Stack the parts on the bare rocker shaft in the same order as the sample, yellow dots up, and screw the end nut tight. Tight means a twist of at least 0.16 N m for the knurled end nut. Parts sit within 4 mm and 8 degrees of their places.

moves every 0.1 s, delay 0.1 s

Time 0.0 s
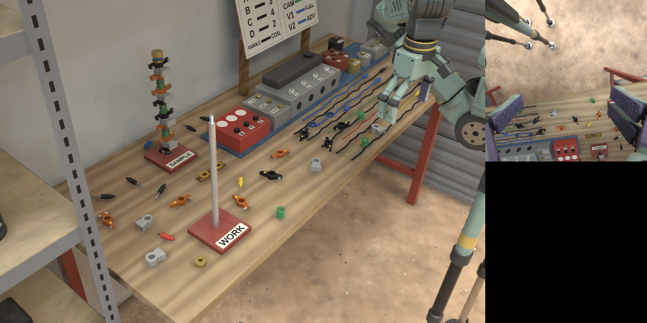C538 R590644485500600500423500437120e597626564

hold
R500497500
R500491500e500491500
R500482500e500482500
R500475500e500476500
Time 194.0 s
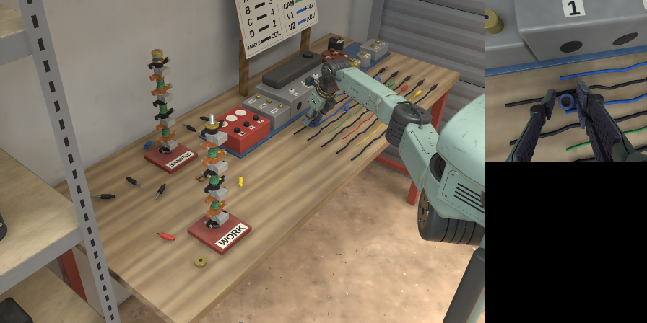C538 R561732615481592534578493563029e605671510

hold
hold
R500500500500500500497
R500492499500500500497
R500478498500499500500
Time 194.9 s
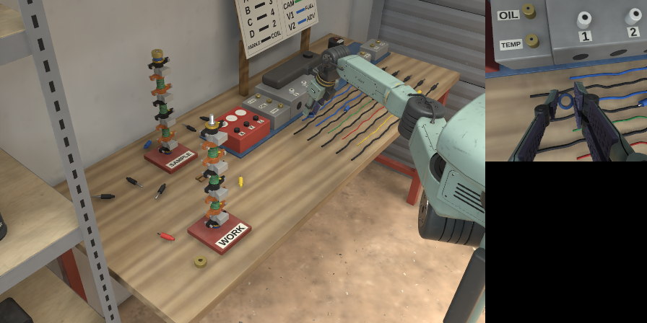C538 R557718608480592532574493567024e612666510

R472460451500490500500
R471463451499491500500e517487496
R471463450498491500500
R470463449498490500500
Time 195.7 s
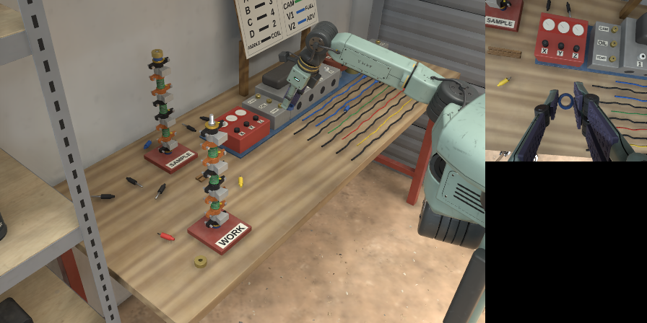C538 R534687568472592526553492584024e626652506

R470465450499490500500
R469465449499490500500
R469465449498490500500
R468466449499490500500
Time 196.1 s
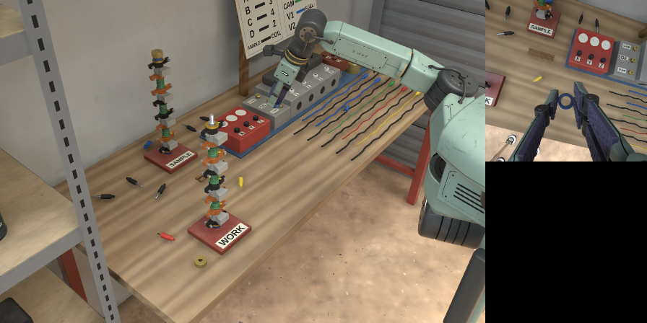C538 R521672547469592522541492591024e623644506

R469467449499491500500e477484501
R468467448499491500500
R468468448499490500500
R467469448500490500500
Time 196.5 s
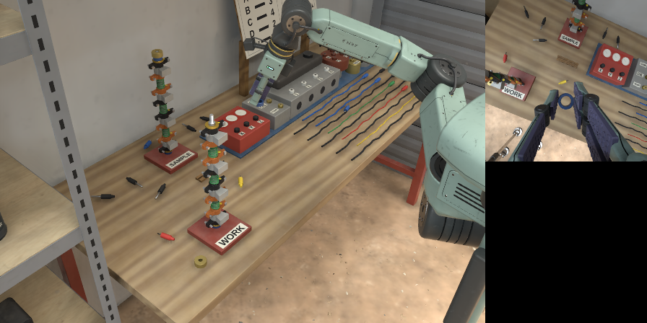C538 R509658526467593517529493595024e614637506

R468471449500491501500
R467471448500491501500
R467472448499491500500
R466473447499491500500
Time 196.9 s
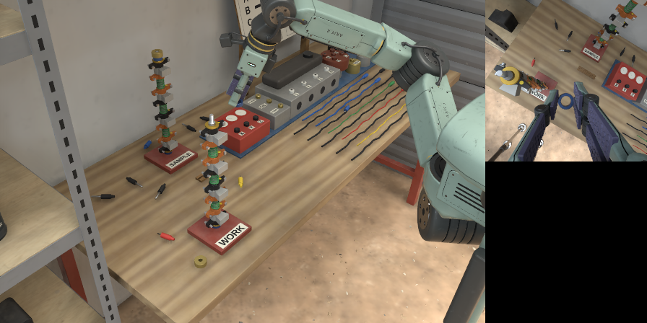C538 R495646505464593513516492598024e601628504

R469479452500490500500
R476487463500491501500
R485494479500493501500
R493498491
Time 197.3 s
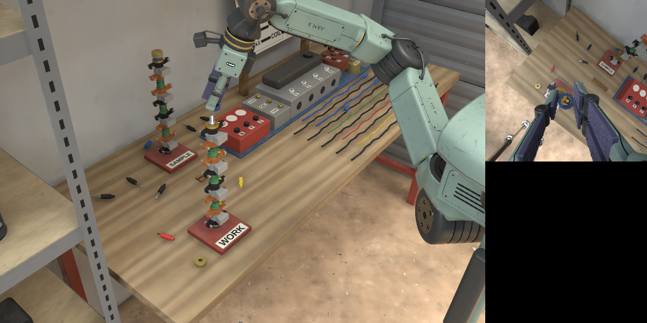C538 R484639487463593508504493600024e587621500

hold
hold
hold
hold
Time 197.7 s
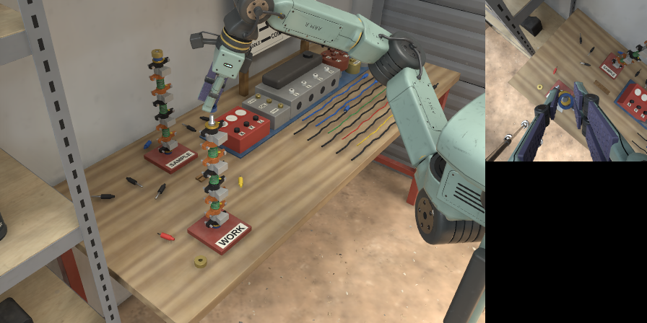C538 R483639486463592508502493600024e585621500

hold
R501501500
hold
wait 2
R500511500
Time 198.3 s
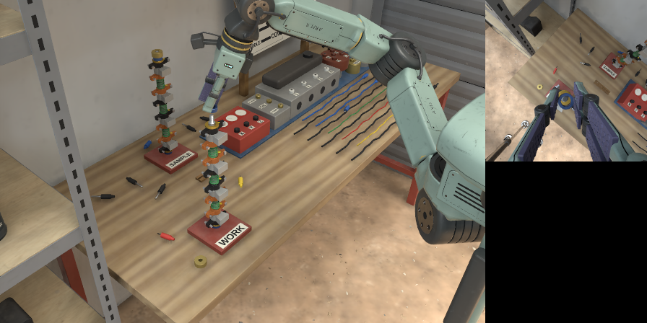C538 R483639486462592508502493600024e585621500

R499521500499500500500
R499523501
R500517500
R501509500
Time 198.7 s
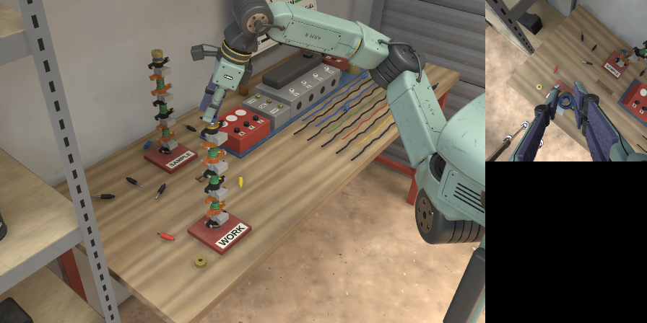C538 R483646486463592507502493600024e586624501

R500504500
hold
hold
R500499500500500500522
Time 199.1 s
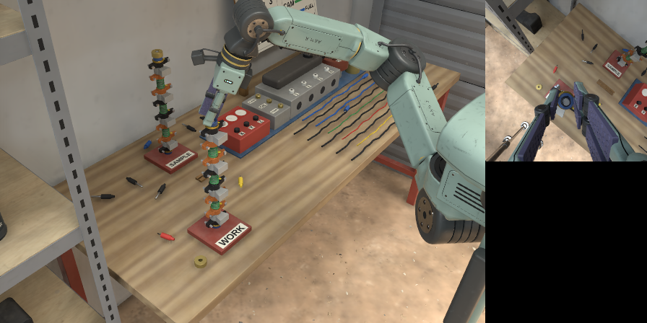C538 R483648486462592507502493600024e587626502

hold
R500500500
hold
hold
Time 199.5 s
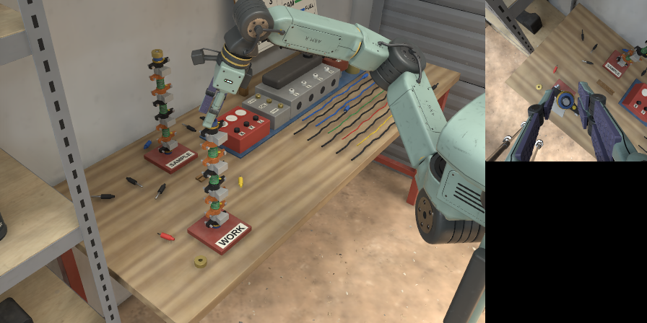C538 R483648486462592507502493600041e587625502

hold
R502498500
R508489500
R518481499
R534488494500502499500e523497501
